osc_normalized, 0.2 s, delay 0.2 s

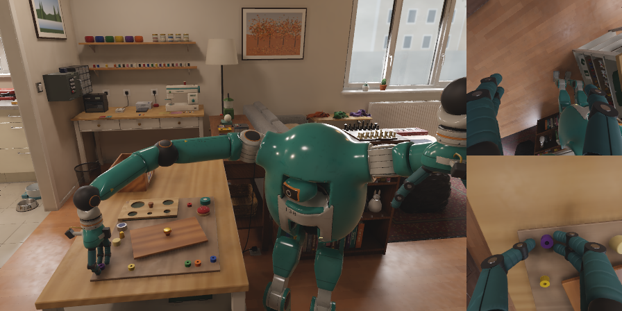R 592 -524 24, -1 -1 -100, -88 -47 1, 28, tips 0 -23 145, 12 22 146, -12 22 146. L 424 325 335, 0 0 -100, 0 -100 0, 126, tips 0 75 145, 12 -74 147, -12 -74 147. Base. Camera 1112 178 662, -85 -40 -34, -42 91 -1

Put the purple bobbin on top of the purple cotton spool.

[-0.004, 0.000, 0.029, 0.000, 0.000, 0.000, 0.84, 0.000, 0.016, -0.009, 0.000, -0.014, -0.003, 0.000, -0.019, -0.003, 0.000, 0.000, 0.000, 0.000, 0.000, 0.000, -1.00, 0.000, 0.000, 0.000, 0.000, 0.000, 0.000, 0.000, 0.000, 0.000, 0.000, 0.000, 0.000]
